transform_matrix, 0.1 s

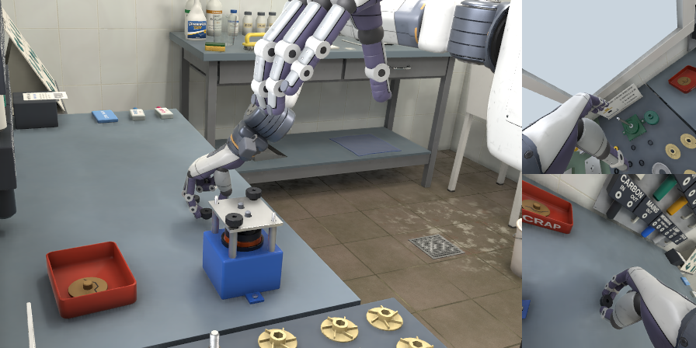R 509 -379 29, 0 0 -100, 84 -55 0, 17, tips 14 31 124, 24 62 125, 7 62 125, -10 40 62, -21 39 55. L 573 116 390, 0 0 -100, -100 0 0, 96, tips 15 12 123, 21 -106 124, 4 -106 125, -13 -107 122, -28 -104 102. Base. Camera 819 528 505, -39 -84 -38, -92 39 6
right matrix: 0.546 0.838 0.005 0.509 0.838 -0.546 0.000 -0.379 0.002 0.004 -1.000 0.029; gripper: 0.017; thumb: 0.014 0.031 0.124; index: 0.024 0.062 0.125; middle: 0.007 0.062 0.125; ring: -0.010 0.040 0.062; little: -0.021 0.039 0.055
left matrix: 0.000 -1.000 0.000 0.573 -1.000 0.000 -0.001 0.116 0.001 0.000 -1.000 0.390; gripper: 0.096; thumb: 0.015 0.012 0.123; index: 0.021 -0.106 0.124; middle: 0.004 -0.106 0.125; ring: -0.013 -0.107 0.122; little: -0.028 -0.104 0.102
base: 0.000 0.000 0.000

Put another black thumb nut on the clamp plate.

right matrix: 0.463 0.886 0.005 0.510 0.886 -0.463 0.000 -0.375 0.002 0.004 -1.000 0.069; gripper: 0.002; thumb: 0.017 0.052 0.117; index: 0.022 0.051 0.121; middle: 0.006 0.053 0.121; ring: -0.010 0.040 0.059; little: -0.021 0.039 0.053
left matrix: 0.000 -1.000 0.000 0.572 -1.000 0.000 -0.001 0.116 0.001 0.000 -1.000 0.391
